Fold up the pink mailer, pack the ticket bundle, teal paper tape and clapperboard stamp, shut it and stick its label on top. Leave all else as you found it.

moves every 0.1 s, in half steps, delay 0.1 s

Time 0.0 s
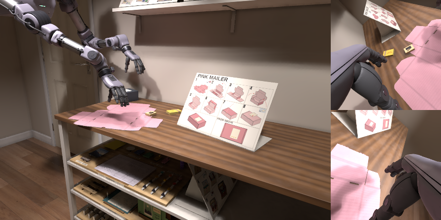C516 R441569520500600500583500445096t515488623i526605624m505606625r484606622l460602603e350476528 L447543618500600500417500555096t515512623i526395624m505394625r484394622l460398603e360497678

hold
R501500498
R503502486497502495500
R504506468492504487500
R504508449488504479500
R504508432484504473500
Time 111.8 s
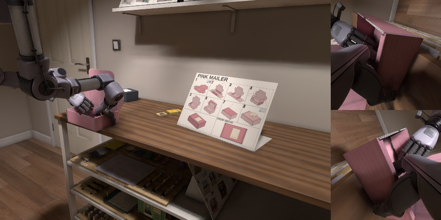C516 R427596521518589542409499541057t515511625i524583625m505583625r486583622l464584609e393532434 L388593550536578551427490567041t515479624i524420625m505427625r487427621l466426610e320532474

Lm500505500l501503500
Lt500497501m500505500r500505500l501504500
Lm500500499r500505500l501504500
Lt500497500i500500499m500499499r500505500l501505500
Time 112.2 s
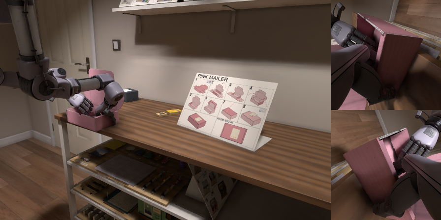C516 R427596521518589542409499541057t515511625i524583625m505583625r486583622l464584609e393532434 L388593550536578551427490567036t515476624i523420626m505431626r487433621l467430610e320532474

L498500499t500495500m500499500r500505500l501506500
Lt500495500r500505500l501506500
Lt500491498i500506500m500502500r499493500l499495500
Lt501481494i499512499m500506498
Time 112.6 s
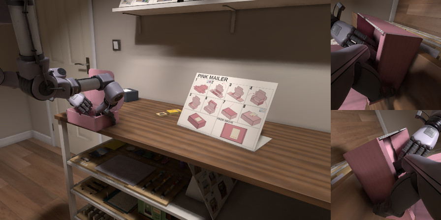C516 R427596521518589542409499541057t515511625i524583625m505583625r486583622l464584609e393532434 L388593550536578551427489567033t515473625i524420625m505429626r488438622l468436610e320532474

Lt502473490i499516498m500508497
Rt499500499 Lt503472489i499513498
Lt503474489
Lt503472488i499509498m500506499r500502500l500502500
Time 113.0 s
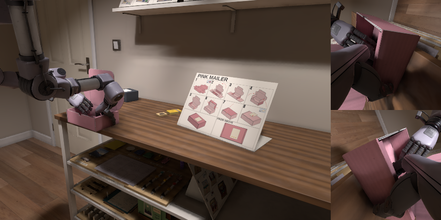C516 R427596521517589542409499541057t515510624i524581625m505583625r486583622l464584609e393532434 L387593551535578552427489567018t515466623i523431624m505436623r487430622l467429610e320532474

Ri501507501 Li499510498r500505500l501504500
Rt500502500 Lm500507499l501505500
Rt500503500
Ri501508500
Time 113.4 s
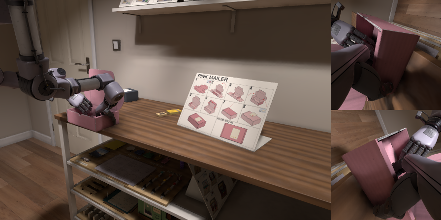C516 R427596521517589542409499541058t515509624i524581626m505583625r486583622l464584609e393532434 L387593550535578552427489567015t515465623i522432624m505438624r488434622l468434610e320532474

Lt503473488
Ri501509500 Lm500505498
Rt500504501i501509500
hold
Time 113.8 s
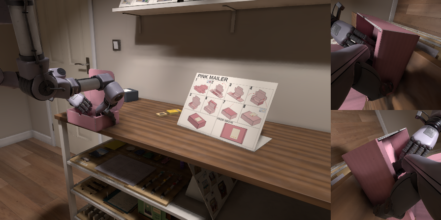C516 R427596521517589542409499541058t515509624i524581625m505583625r486583622l464584609e393532434 L387593550535578552427489567014t515465623i522433624m505438624r488435621l468434610e320532474

Ri501509500 Lm500506498
Ri501509500 L504500495497500497500
Ri501509500 L503500497494500494500
Rt500503499i501509500 L501498498490500491500i500507498
L499498497489500488500m500506497
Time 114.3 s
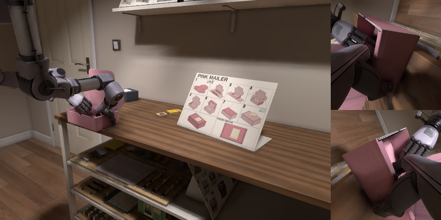C516 R427596521518589542409499541057t515511625i524582625m505583625r486583622l464584609e393532434 L387593551537578550426492567014t515465623i522433624m505438624r488435621l468434610e319533475

Ri501509500 L498498499489500488500t503474489
L498496499489500488500t503475489m500507496
L498496499487500487500t504474489i500509498m500511496r500502500l500501500
Ri501510500 L498496499487500487500r500503500l500502500
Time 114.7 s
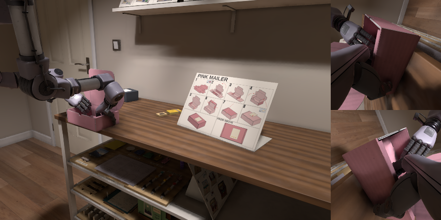C516 R427596521518589542409499541057t515511624i524582625m505583625r486583622l464584609e393532434 L386593551543578545426502567012t514462622i522434624m505437624r488435621l468434610e314533479

L497496501489500488500
L498496499489500488500t504476490m500511496r500503500l501503500
L498496499491500489500t504476489
Lm500513494
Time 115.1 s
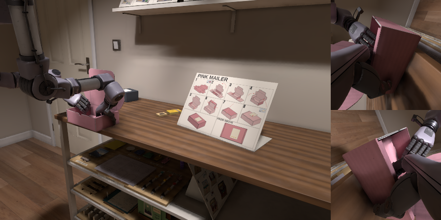C516 R427596521517589542409499541057t515511624i524583625m505583625r486583622l464584609e393532434 L386593551549578539426514566005t514459622i522438623m505439624r488438622l469437610e310534483

Lt504476489i500505499r500505498l500504499
Lm500513494l500505499
Li500504499l500504499
Rt500502501 L502496501499500497500t505475488r500503499l500503499
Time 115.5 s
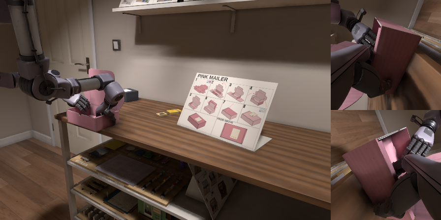C516 R427596521517589542409499541057t515511624i524583625m505583625r486583622l464584609e393532434 L385593551551578537427516566004t514459623i522439623m505440624r488439621l469438610e309534484

Rt500501501 Li500503499l500503499
Li500503499l500503499
Li500503499m500513493l499502500
L503498499504498501500t504481492i501500500m500512494l499501500
L503504497511498506500t503484494i501498501m500510495r500502499l499501500
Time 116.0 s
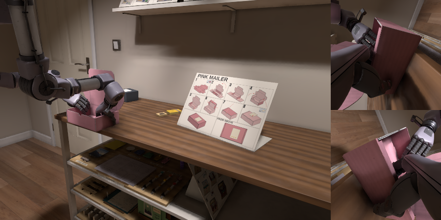C516 R427596521518589542409499541057t515511625i524583625m505583625r486583622l464584609e393532434 L385593551551578537427516567004t514459623i522439623m505440624r488439621l469437609e309534484

Rt500501499 L504510495515498507500t503487495i501497501l499502500
L504516495515498505500t502489497i501497501r500501500
L504522495509500497500t503491497i500502499m500508496r500499500
L501526496504500489500t503491497i500502499m500507497l500501500
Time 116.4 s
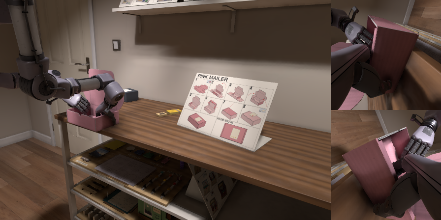C516 R427596521518589542409499541057t515511624i524583625m505583625r486583622l464584609e393532434 L386594551548575546426506567007t514461623i522436625m505442623r488440621l469439609e311534480

Ri501508500 L499524497502498488500m500505499r500501500l500501500
Rt500501500 Lt502488496i500499500m500501501r500501500
hold
hold
